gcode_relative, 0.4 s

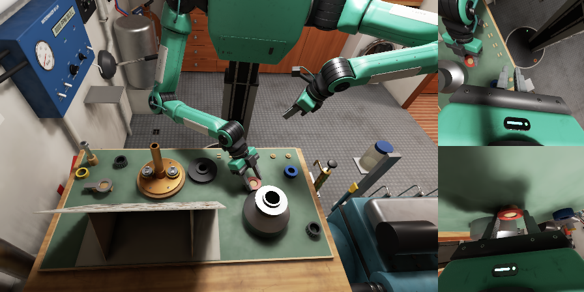R 496 60 936, 39 51 -77, -79 61 0, 53. L 339 146 1143, -20 -38 -90, -89 46 1, 14. Base. Camera 980 -78 1685, -65 0 -76, -7 100 6

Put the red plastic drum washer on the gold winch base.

T1 G91 G1 X-24.9 Y-37.4 Z45.2 A-0.1 B0.1 C0.0 S47.4
T2 G91 G1 X0.1 Y0.2 Z0.0
